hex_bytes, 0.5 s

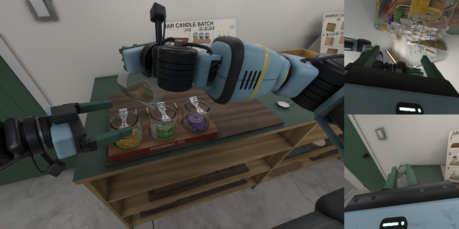R -114 138 420, -58 11 80, 81 0 59, 22. L -135 238 250, 77 25 59, -61 0 79, 108. Base. Head -16 42. Camera 411, 0 68 74, 100 0 0

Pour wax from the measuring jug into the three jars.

800800800800800800FF5800800800800800800043800800800800800
